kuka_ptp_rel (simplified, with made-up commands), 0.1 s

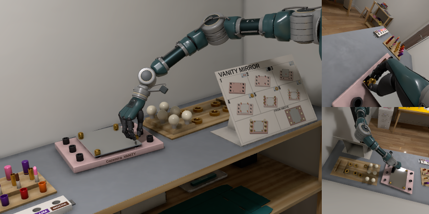R joints 85 73 -120 61 141 -31 -54, 536 -551 73, 0 0 -100, 97 22 0, 14, tips 16 29 125, 24 58 126, 6 58 125, -10 41 59, -22 41 53. Torso joints 745. Base. Camera 1253 727 677, -52 -79 -32, -82 57 -7

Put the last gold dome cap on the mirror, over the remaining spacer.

PTP_REL {A1 -1.13, A2 -0.41, A3 0.58, A4 -0.71, A5 0.99, A6 0.15, A7 -0.97}
GRIP(0.0)
